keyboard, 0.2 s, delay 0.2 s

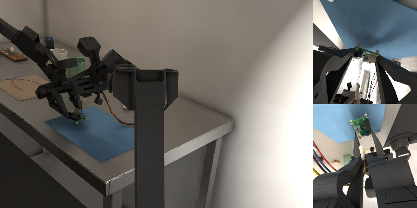R -177 401 938, -53 62 58, -72 3 -70, 5. L -206 482 961, 55 65 -53, 68 2 73, 39. Camera 520, 4 41 91, 100 -9 0

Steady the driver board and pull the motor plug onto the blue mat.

R> d1 f11 k7 e7 l5 x5 L> d36 r5 w32 q7 j1 x5
